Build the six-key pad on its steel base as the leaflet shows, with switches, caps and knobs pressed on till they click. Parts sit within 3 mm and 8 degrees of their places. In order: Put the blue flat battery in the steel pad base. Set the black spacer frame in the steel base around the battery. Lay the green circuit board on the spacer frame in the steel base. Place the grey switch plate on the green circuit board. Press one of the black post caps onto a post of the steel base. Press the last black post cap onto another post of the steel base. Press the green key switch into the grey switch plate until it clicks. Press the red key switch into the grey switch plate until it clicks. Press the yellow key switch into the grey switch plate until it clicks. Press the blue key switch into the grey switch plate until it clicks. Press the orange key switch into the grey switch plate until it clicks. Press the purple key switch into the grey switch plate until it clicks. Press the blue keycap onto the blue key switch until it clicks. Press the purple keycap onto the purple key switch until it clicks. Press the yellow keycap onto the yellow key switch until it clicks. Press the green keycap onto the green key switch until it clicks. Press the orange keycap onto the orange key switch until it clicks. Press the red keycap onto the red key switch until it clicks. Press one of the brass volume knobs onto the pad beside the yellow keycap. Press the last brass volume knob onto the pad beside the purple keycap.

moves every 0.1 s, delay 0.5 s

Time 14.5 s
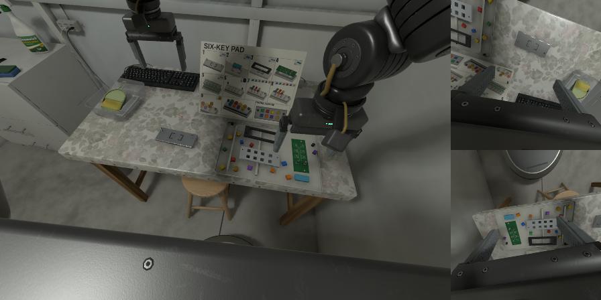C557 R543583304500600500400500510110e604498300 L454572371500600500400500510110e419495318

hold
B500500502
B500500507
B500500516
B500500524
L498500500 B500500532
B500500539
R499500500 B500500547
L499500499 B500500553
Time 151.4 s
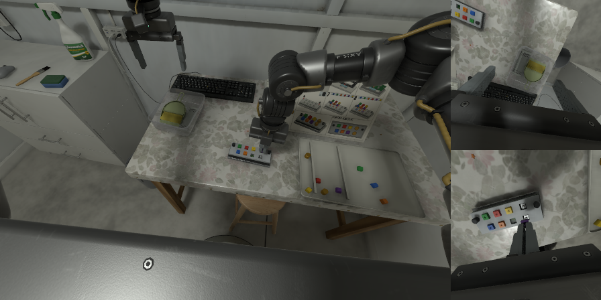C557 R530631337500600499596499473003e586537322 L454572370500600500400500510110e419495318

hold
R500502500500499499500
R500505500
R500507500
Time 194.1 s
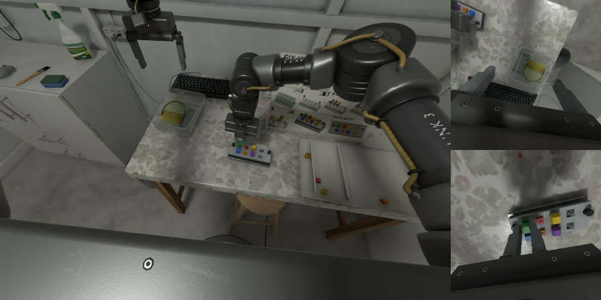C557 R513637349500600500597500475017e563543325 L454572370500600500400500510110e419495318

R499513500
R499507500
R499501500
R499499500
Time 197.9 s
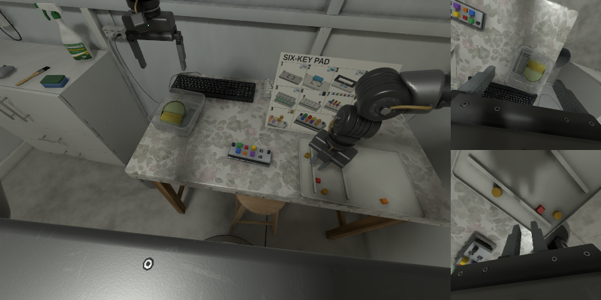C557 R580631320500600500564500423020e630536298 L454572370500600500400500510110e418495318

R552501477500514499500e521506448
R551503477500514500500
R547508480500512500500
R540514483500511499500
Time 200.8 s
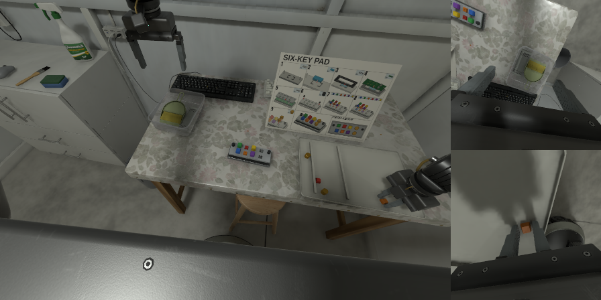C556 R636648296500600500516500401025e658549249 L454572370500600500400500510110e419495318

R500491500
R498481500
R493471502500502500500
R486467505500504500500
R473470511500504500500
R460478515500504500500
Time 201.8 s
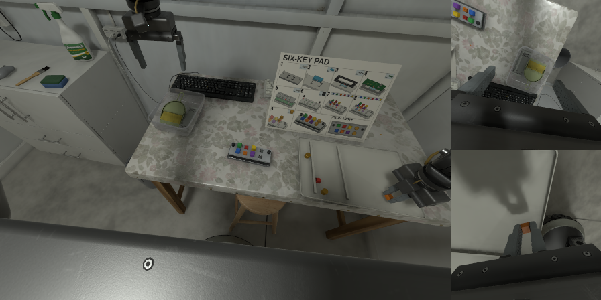C556 R633638297500600500513500401017e658547247 L454572370500600500400500510110e418495319

R450500519500505500500e472493551
R450500519500505500500e468494550
R450499519500505500500e466495547
R450500518500505501500e464497543
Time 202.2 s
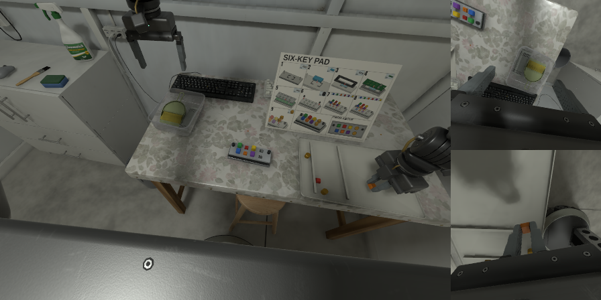C557 R615632304500600500506500400017e653543263 L454572370500600500400500510110e419495318

R449500519500505501500
R449500520500504500500
R449499520500504500500e452493538
R450500519501505500500e452489533
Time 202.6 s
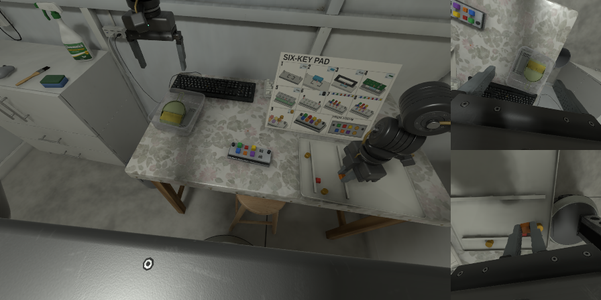C557 R594632312501600500500500400017e642540285 L454571370500600500400500510110e419495318

R450499519501505500500e452492529
R449500519500505501500e453498525
R450500519500504501500
R450500519501504500500
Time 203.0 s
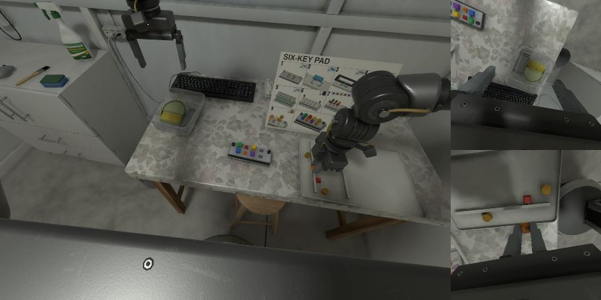C556 R573632320500600499493499400017e625539303 L454571370500600500400500510110e419495318

R450499519501505500500
R451501519500505500500
R454503517500504500500
R460506515501504500500
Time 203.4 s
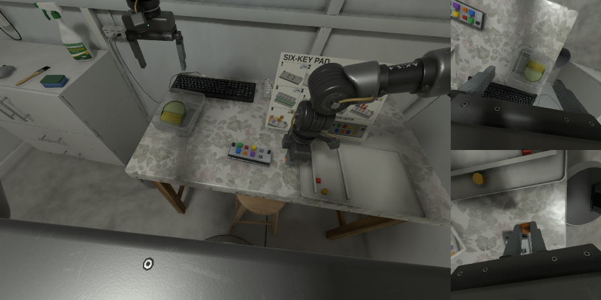C556 R552632328500600500486500401017e605536315 L454571370500600500400500510110e419495318

R472509511
R484511506500502501500e482505502
R494508502e493503501
hold
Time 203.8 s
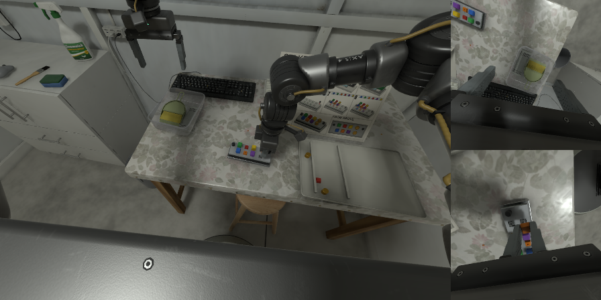C557 R531632336500600500479500402017e585538322 L454571370500600500400500509110e419495318

hold
hold
R501502500
R501504500
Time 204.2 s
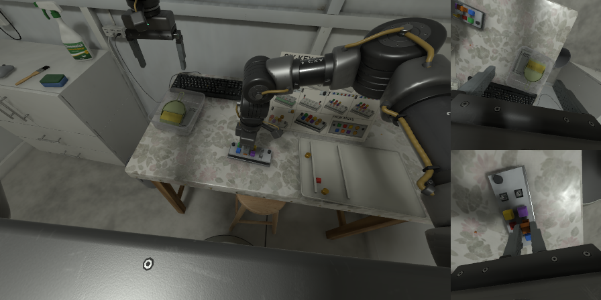C557 R519635340500600500475500403017e571541324 L454571370500600500400500510110e419495318

R501506499500499500500
R500507499
R500512500
R500515500
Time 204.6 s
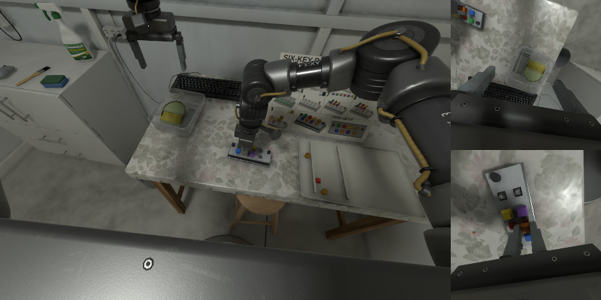C557 R518637341500600500475500403017e571542324 L454572370500600500400500510110e419495318

R501516500
R501514500
R501507500
R501500500
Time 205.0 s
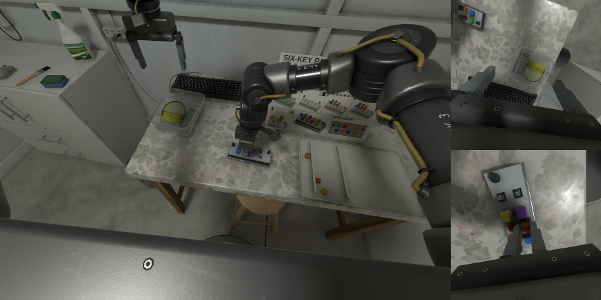C557 R518639340500600500476500403017e571544325 L454572370500600500400500510110e419495318

R501499500
hold
R500499499
hold
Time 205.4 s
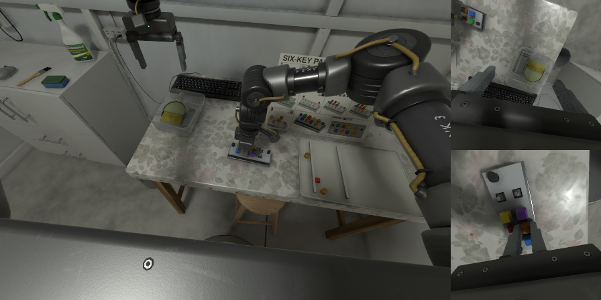C556 R518640342500600501476501403017e571545326 L454572371500600500400500510110e419495320

hold
R500499500500500499510
R500499500500500499505
hold
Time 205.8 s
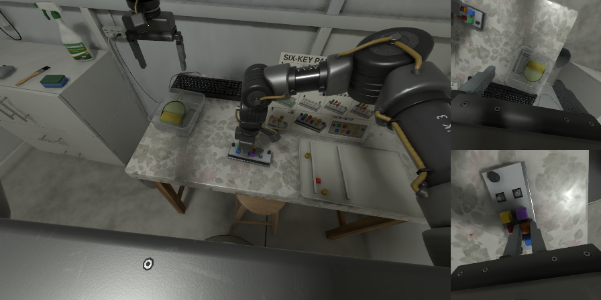C557 R518640340500600500476500403017e571544324 L454572370500600500400500510110e419495318

hold
hold
hold
R500488500500500500503
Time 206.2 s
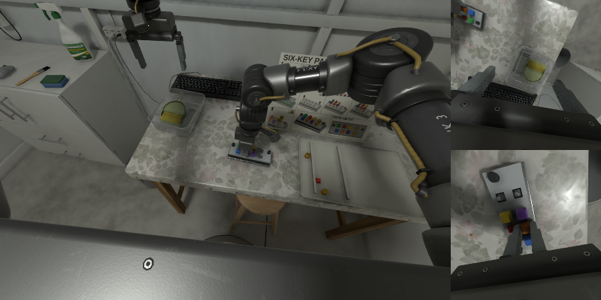C557 R518640340500600500476500403017e571544324 L454572370500600500400500510110e419495318

R502476499
R509477496
R518487492500500501500
R530495488
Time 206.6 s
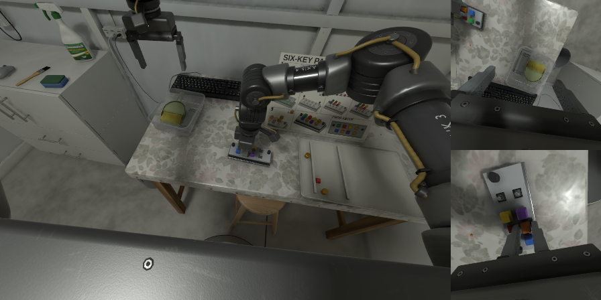C557 R518640341501600500476500403022e570544325 L454572370500600500400500510110e419495318

R541497485e539494492
R548499482e547493488
R552499480
R553500478
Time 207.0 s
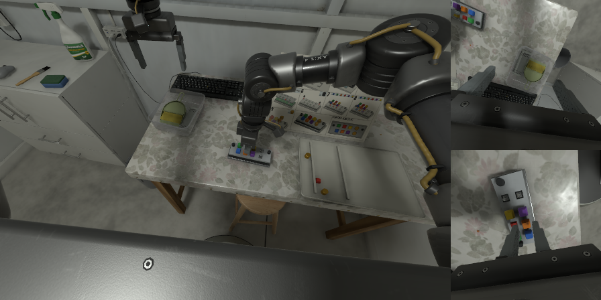C556 R521632340501600500476500403025e573540324 L454572370500600500400500510110e419495319

R554499479
R553500480
R553501480e548498472
R552501480e546498469
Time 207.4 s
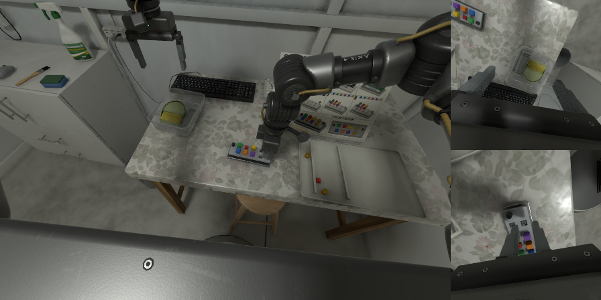C557 R538630333500600500476500403025e589536321 L454571370500600500400500509110e419495318

R552503479e544501466
R547509481
R539514485
R525517491
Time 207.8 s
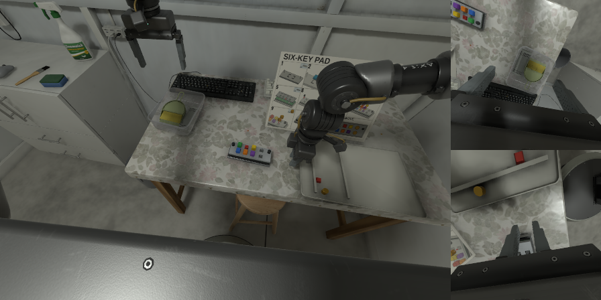C557 R560630325499600500476500403025e611536312 L454571370500600500400500510110e419495318

R513517495
R504511498
hold
hold
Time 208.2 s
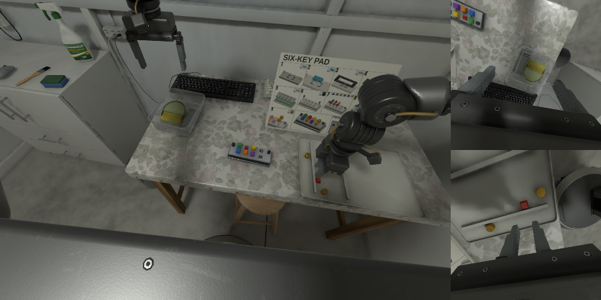C556 R580633317499600500476500403025e630538298 L454572370500600500400500510110e418495319

hold
R501507501
R501515501
R501519500
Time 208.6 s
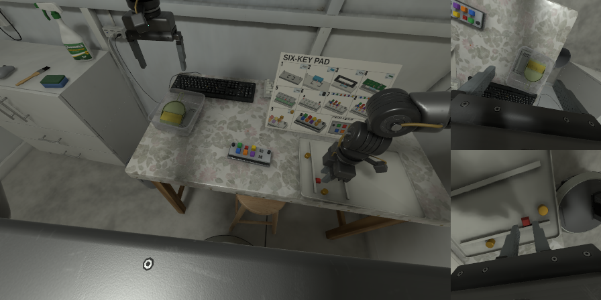C557 R586639315500600500476500403025e635543293 L454572370500600500400500510110e419495318

R500519500
R500514500
R500509500
hold
hold
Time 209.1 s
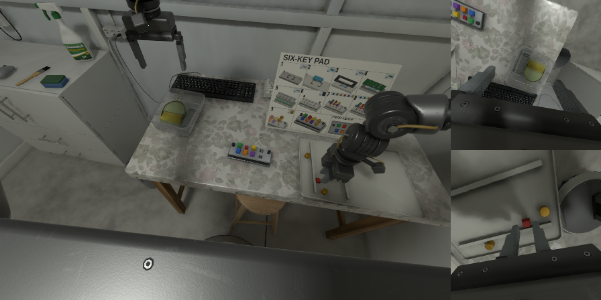C556 R586642315500600500476500403025e635545294 L454572370500600500400500510110e419495318

R500500500
hold
R500500500500499499475
hold
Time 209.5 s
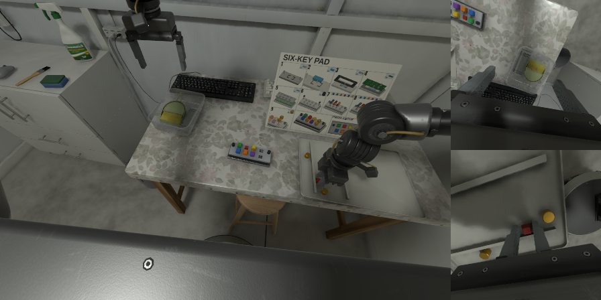C557 R586648315500600500476500403025e634549294 L454572370500600500400500510110e419495318

R500500500500500500500
hold
hold
hold
R500491500
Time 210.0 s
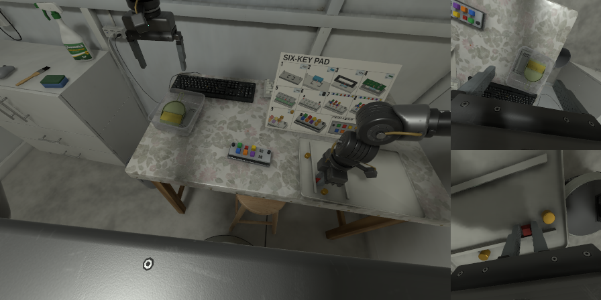C557 R586648315501600500476500403018e634549295 L454572370500600500400500510110e418495318

R499481500e501483499
R493470503
R485466507
R472470514
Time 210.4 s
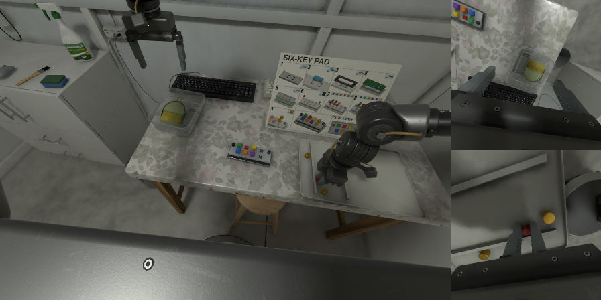C556 R586648315500600500476500403017e634549295 L454572370500600500400500510110e419495318

R460479520
R453489524
R450496525e455496533
R450499524e453497530
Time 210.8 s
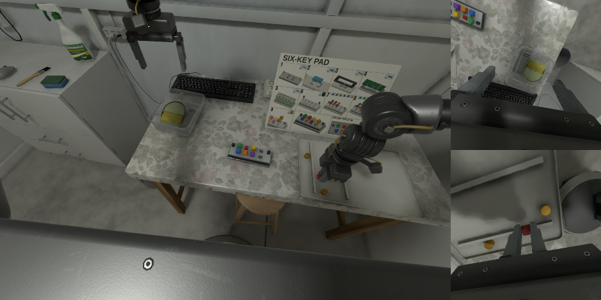C556 R584640316500600500476500403017e634544295 L454572370500600500400500510110e418495319

R450500524
R451500524
R450500525
R451500525501501501500
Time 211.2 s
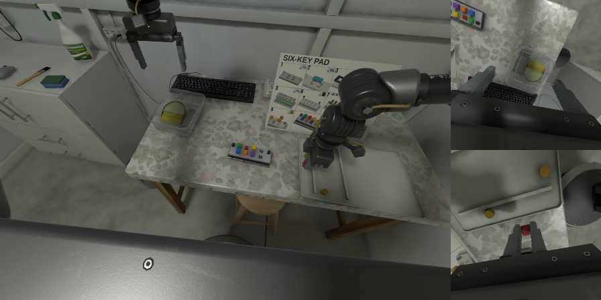C557 R568632324501600500476500403017e622538305 L454572370500600500400500510110e419495318

R451501524
R455503522e453502511
R460506519500500500500
R472509514
